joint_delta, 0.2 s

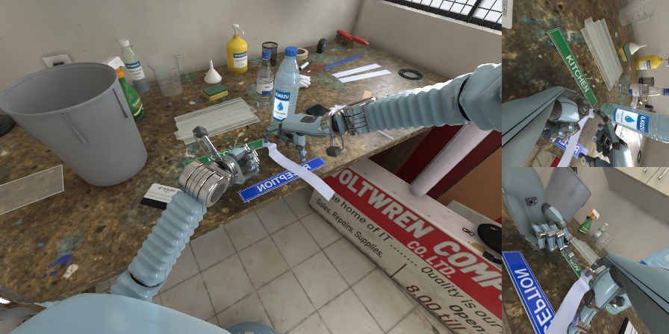R joints 98 30 -125 68 28 23 78, 594 70 970, 1 3 -100, 34 94 3, 72, tips 16 23 127, 16 155 128, 6 68 82, -10 63 71, -21 60 63. L joints 3 15 -11 127 7 -65 150, 528 132 1017, 76 -63 14, -45 -36 81, 0, tips 34 -119 86, 32 -167 127, 6 -63 69, -9 -58 63, -21 -58 57. Torso joints 479. Head 17 49. Camera 101 23 1435, 63 20 -75, 30 -96 0

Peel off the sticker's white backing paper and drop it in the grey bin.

R501492511516503475498501t500499500i500500500m500500499r500500500l501500499 L496520524499532508490500t500500500i500500501m500500500r500500500l500500500
